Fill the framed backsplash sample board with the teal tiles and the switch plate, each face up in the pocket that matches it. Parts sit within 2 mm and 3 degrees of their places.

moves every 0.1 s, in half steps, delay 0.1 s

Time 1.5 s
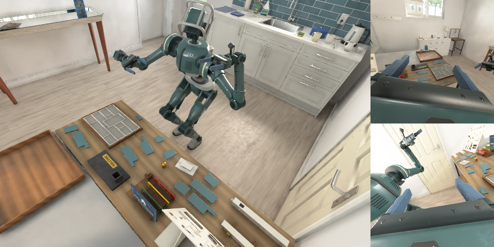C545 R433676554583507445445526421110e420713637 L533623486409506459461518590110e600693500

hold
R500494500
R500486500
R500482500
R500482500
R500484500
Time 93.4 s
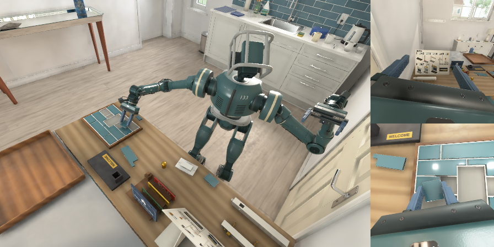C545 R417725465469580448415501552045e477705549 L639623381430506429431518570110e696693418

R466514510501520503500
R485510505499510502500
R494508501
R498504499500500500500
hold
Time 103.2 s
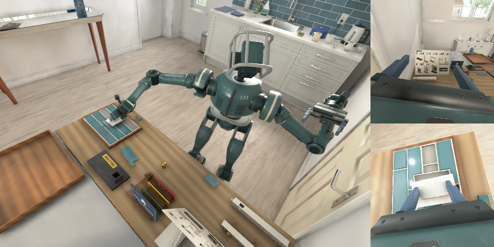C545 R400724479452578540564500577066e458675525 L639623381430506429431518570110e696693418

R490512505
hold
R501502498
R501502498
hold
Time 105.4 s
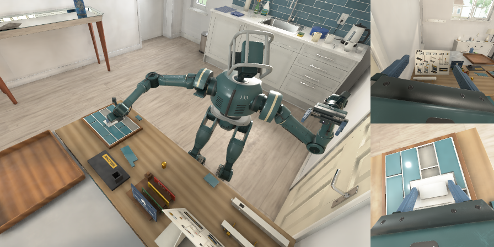C545 R396731481454577543568499574076e458677522 L639623381430506429431518570110e696693418

hold
hold
R500488500
R500476500
R506470494500498500500
R514472481500494500513
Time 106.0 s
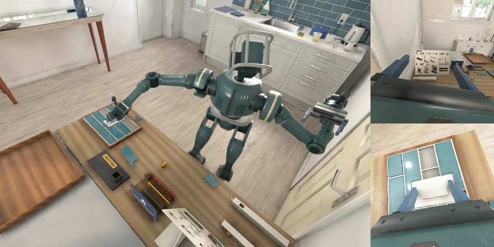C545 R396728481454577543568499574076e458676522 L639623381430506429431518570110e696693418

R532474459500488500500
R549476436499482502500
R566478419499476502500
R578480407500472500500
R586486405500472500500
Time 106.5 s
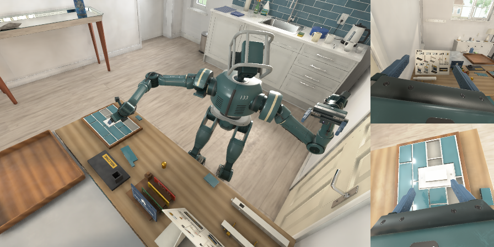C545 R406721469448577536558500582089e458676520 L639623381430506429431518570110e696693418

R589488405500472500500
R593492407502470501500
R593494409502470501500
R598498410500470500500e505498438
R601500412500470500500e508488434
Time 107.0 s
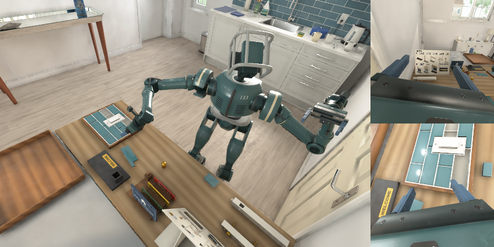C545 R430719444440577522534499594089e458679506 L639623381430506429431518570110e696693418

R603500416500468500500e511478429
R606502420500468500500e515470427
R605500424500470500500e519458423
R610500424500470500500e526458420
R611500430500468500500e532470421
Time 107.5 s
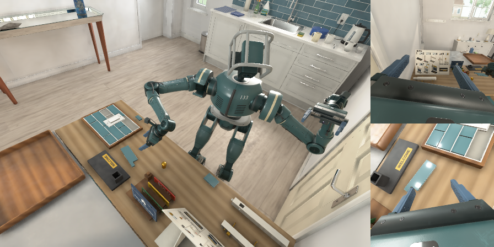C545 R457719421436576504506500600089e461672487 L639623381430506429431518570110e696693418

R615500432500468500500e537474422
R615500435500468500500e544478424
R617500436498470499500e548488426
R618502441500470500500
R621502445500470500500
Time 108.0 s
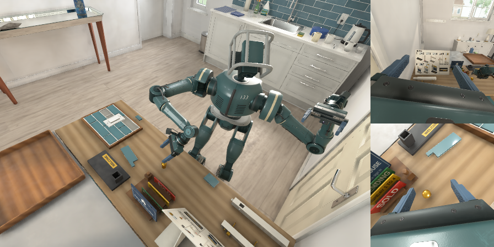C545 R486718403437576486478500598089e472666467 L639623381430506429431518570110e696693418

R623508449500468500500
R624514452498468499500
R623520456498470499500
R624522459499470502500
R627526461499468502500e583508450
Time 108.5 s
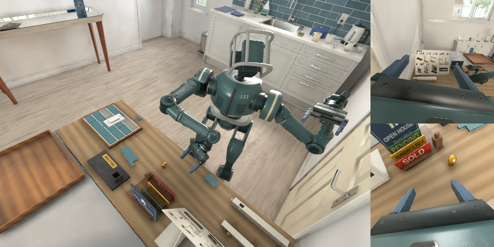C545 R518721390443576469452500588089e489669450 L639623381430506429431518570110e696693418

R624528466500470500500
R611528472498474499500
R594526478498478499500
R563526485498486499500
R536520491500492500500
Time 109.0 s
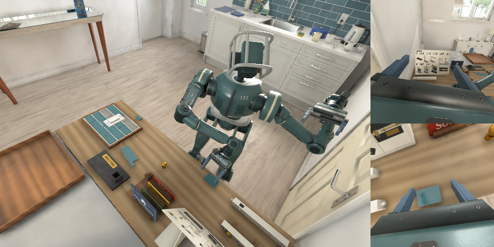C545 R548728381451575456432500574089e509672439 L639623381430506429431518570110e697693418

R514514497500496500500
R504510500
R500506500
hold
hold
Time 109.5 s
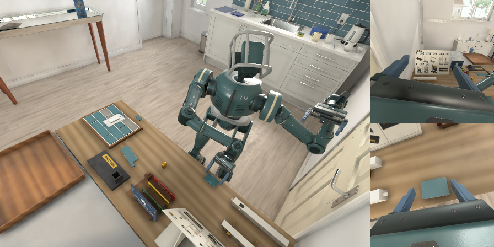C545 R553732380453575454430500571089e513674438 L639623381430506429431518570110e697693418

hold
R497502498
R490504496
R489508495
R490512496
R495514497
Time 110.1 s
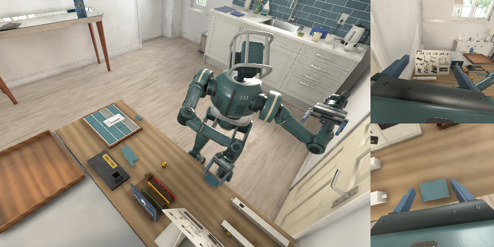C545 R552733380453575454430500571089e512675438 L639623381430506429431518570110e697693418

R498512499
R500510500
hold
R500502500
R500500500500500500474
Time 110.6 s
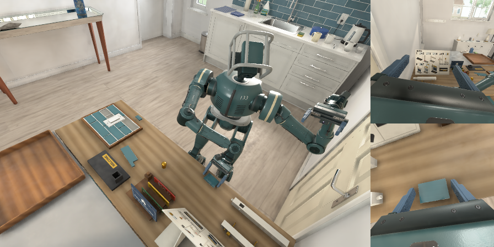C545 R551735379453575454430500571089e512676438 L639623381430506429431518570110e697693418

hold
hold
hold
hold
hold
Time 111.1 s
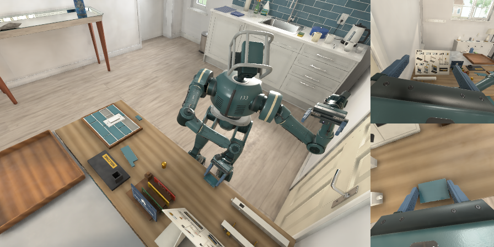C545 R551735379453575454430500571072e512676438 L639623381430506429431518570110e697693418

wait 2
R500476500
R500450500
R500438500
R500444500
R500452500
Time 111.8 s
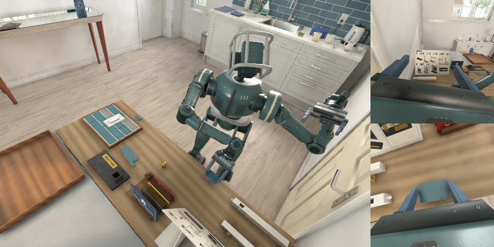C545 R551726379453575454430500571072e511672438 L639623381430506429431518570110e697693418

R499462502
R500472500
R500484500
R500492500
hold
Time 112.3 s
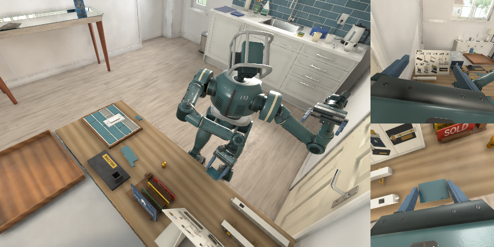C545 R551718379453575454430500571072e510667439 L639623381430506429431518570110e697693418

hold
hold
R500496500e500494500 L500496500e499496502
R500484500e500482500 L500484500e499484502
R500468500e500466500 L500468500e498470499
R500454500e500456500 L500456500e501454498
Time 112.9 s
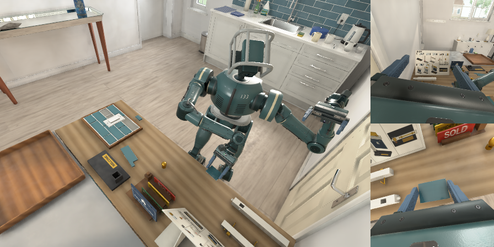C545 R551716379453575454430500571072e510665439 L639621381430506429431518570110e697691418

R500448500e500452500 L500448500e504446500
R500446500e500450500 L500446500e506444501
R500454500e500456500 L500454500e502454501
R500458500e500458500 L500458500e500460500
R500460500e500460500 L500460500e498460499
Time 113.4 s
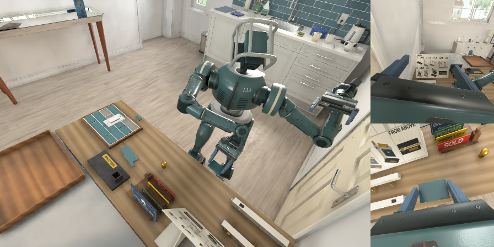C545 R551703379453575454430500571072e510653439 L639608381430506429431518570110e697678418

R500460500e500460500 L499460502e498462499
R500466500e500462500 L499466502e496468500
R500480500e500472500 L500480500e493482500
hold
hold
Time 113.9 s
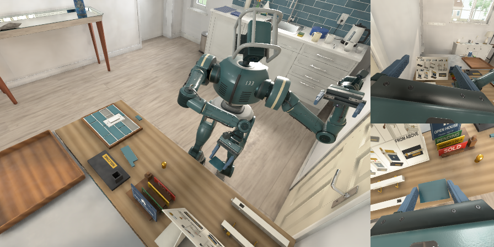C545 R551695379453575454430500571072e510644439 L639600381430506429431518570110e696670418

hold
hold
hold
R496498502
R488498509
R468498522
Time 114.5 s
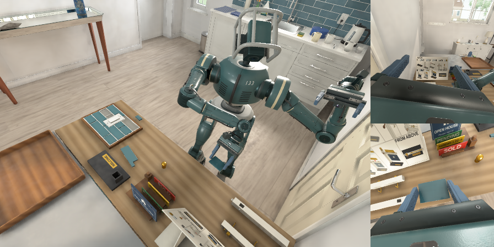C545 R551695380453575454430500571072e510644439 L639600381430506429431518570110e696670418

R446500535
R420500550
R403500562
R394498569
R390498571500500500500
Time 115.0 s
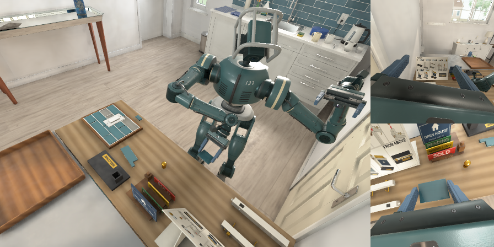C545 R535695390453575453429500571072e493643447 L639600381430506429431518570110e696670418

R388500572
R387500574502498501500e405488608
R388500572e416486617
R389500573e424494632
R390500571e438498638
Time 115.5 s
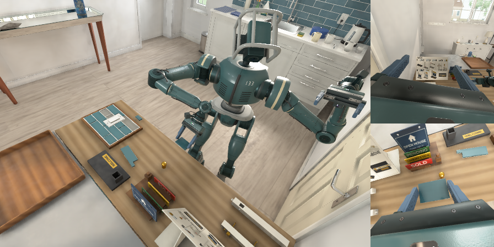C545 R506695409454575453428500570072e468641473 L639600381429506429431518570110e696670418

R390500571e450502650
R389498570e467502656
R389500573
R389500573
R390498571499500502500
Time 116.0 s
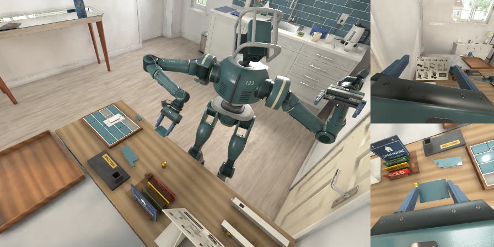C545 R477695428454576453428500570072e457641513 L639600381430506429431518570110e696670418

R388498572
R388498572
R389500570502498501500
R388500572e548516590
R390500571e543516576
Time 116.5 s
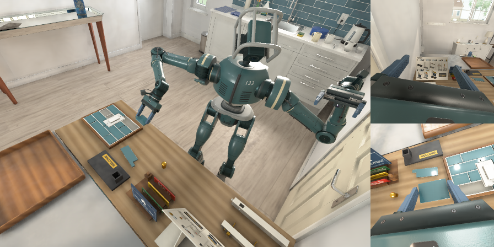C545 R448695447454575453428500569072e465645547 L639600381430506429431518570110e696670418

R389500573e538514556
R387500574e531506545
R388498572e523506531
R389500573
R392500569500498500500
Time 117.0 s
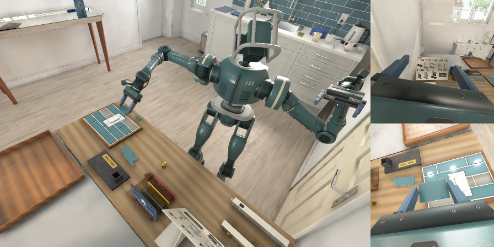C545 R419695467455575452428500569072e474648561 L639600381430506429431518570110e696670418

R390508571
R390518571e491504488
R392540569e481506474
R397562564e474500463
R419576551e469496455 L500500500
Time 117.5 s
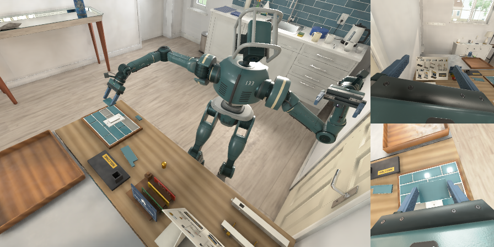C545 R391699485456575451427501568072e473649559 L639600381430506429431518570110e696670418

R437582541502498501500e470498446
R460580527
R476576516
R489568507
R495552504
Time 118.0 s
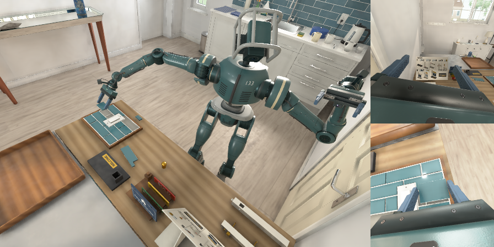C545 R376719495456575451426500568072e465648546 L639600381430506429431518570110e696670418

R500532500
R503514499500502500500
R501502498
hold
hold
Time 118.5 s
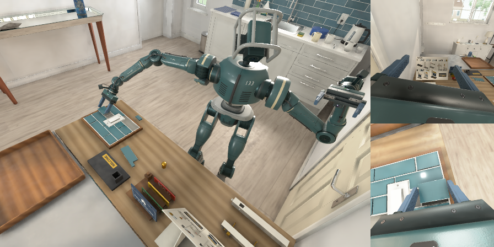C545 R375727496455575452427500568072e462647541 L639600381430506429431518570110e696670418

R506502501500498500500
R511502502
R510504504500498500500
R506508501
R503512502
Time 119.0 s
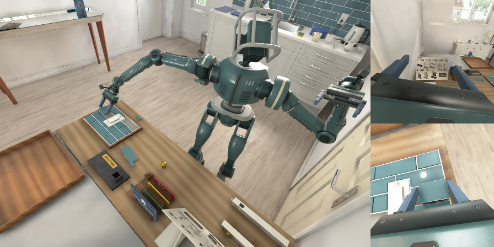C545 R377727496455575452426500567072e463647542 L639600381430506429431518570110e696670418

R502512501
R500510500
R500510500
R500510500
R501510503
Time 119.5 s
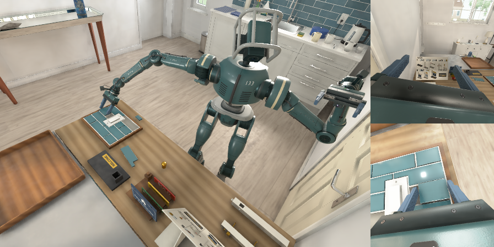C545 R377730496456575451426500567072e462648540 L639600381430506429431518570110e696670418

R500506500
hold
hold
R500502500500500500510
hold
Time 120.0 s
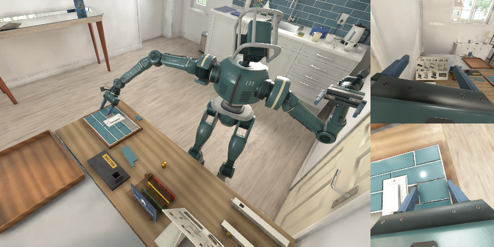C545 R377731496455575452426499567072e462648539 L639600381430506429431518570110e696670418

hold
hold
hold
hold
R500488500
R501474498
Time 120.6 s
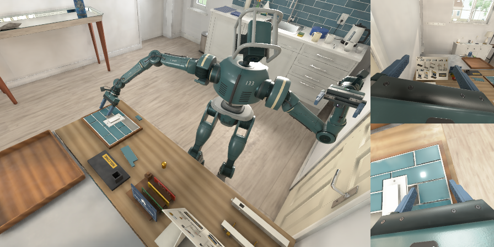C545 R377731496455575452426499567082e462648539 L639600381430506429431518570110e696670418

R510464495499496497500
R524466491501490498484
R550468479501482498500e526498553
R575472466500472500500e528496554
R598474452502462501500
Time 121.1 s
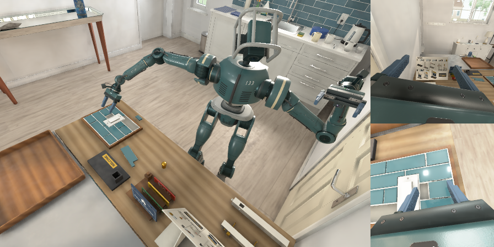C545 R384723493461576448420500560067e466648549 L639600381430506429431518570110e696670418

R612480440503454499500
R613484426504450498500
R610490417504448498500
R603496409504448498500
R597500400501446498500
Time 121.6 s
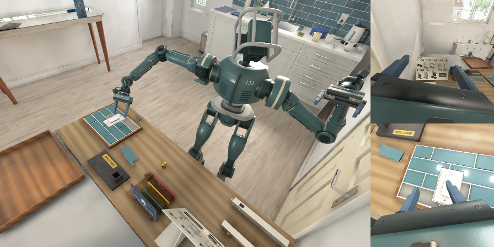C545 R412718475485578439403499523066e471646556 L639600381430506429431518570110e696670418

R585506393501444498500
R575512386503444499500
R563518382504448500500
R554522378504450500500
R541526375503450499500
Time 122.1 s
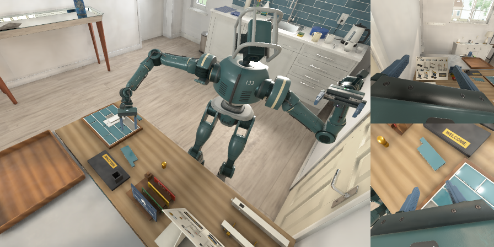C545 R432721446516580441403500474066e461646538 L639600381430506429431518570110e696670418

R529530377502452501500
R520530388502458501500
R513528402502466501500
R507524431502478501500
R502522462501488503500
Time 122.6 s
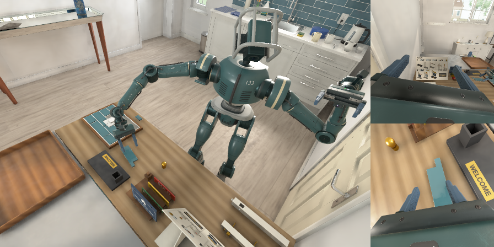C545 R438729417536581453420501440066e458653501 L639600381430506429431518570110e696670418

R498514487
R498510496
hold
hold
R500500500
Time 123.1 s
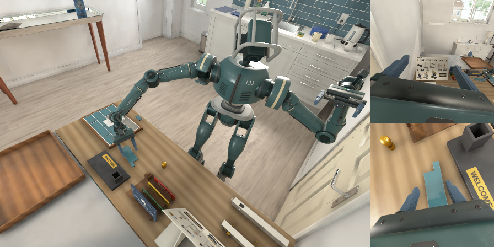C545 R438732414537581454422500438066e460656492 L639600381430506429431518570110e696670418

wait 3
Re499516509
Re500524512
Re501526510
Re503524507
R500500500e505526508
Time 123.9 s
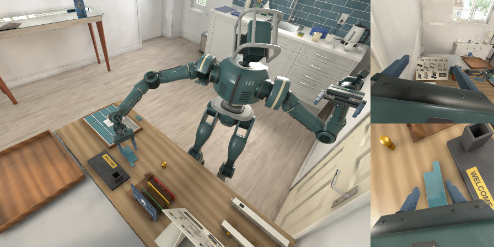C545 R438732414537581454422500438066e461660494 L639600381430506429431518570110e696669418

Re505526508
Re504526505
Re507526504
Re508526502
Re509526501
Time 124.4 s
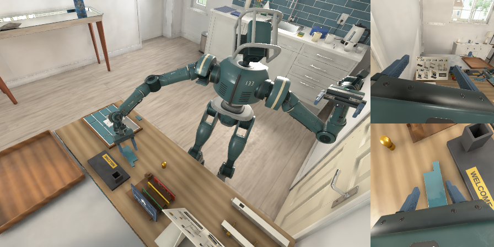C545 R438732414537581454422500438066e462667496 L639600381430506429431518570110e697669418

Re509526501
R498500499e511526497
Re512526496
Re514526497
Re513526494
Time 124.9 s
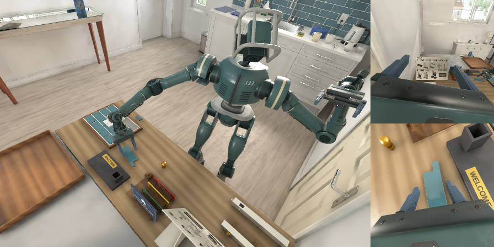C545 R438732414537581454422500438066e464674496 L639600381430506429431518570110e696670418

Re514526492
R500500500
hold
hold
hold
